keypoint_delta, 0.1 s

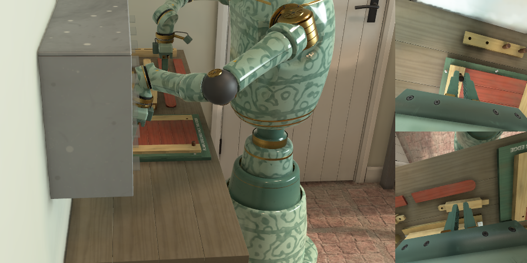R -93 752 2005, 0 100 0, 13 0 -99, 12. L -178 812 1578, -26 96 -2, -12 -1 99, 12. Base. Camera 867, 2 44 90, 100 -4 0

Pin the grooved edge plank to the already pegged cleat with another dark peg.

R500500500500500500500500500 L498507499501499488498499511 B500500500
